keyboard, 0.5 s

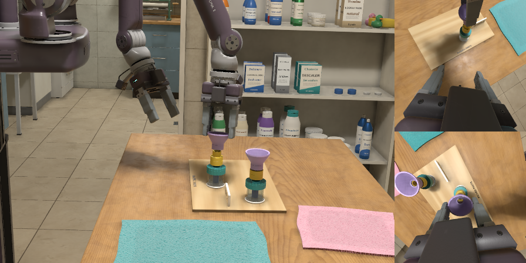R 67 389 1366, -5 99 -15, -96 0 29, 56. L -78 375 1473, 43 83 -34, -61 -1 -79, 73. Base. Camera 538, 1 27 96, 100 -3 0

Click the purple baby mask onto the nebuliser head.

R> a1 f3 s5 i3 e5 l1 x10
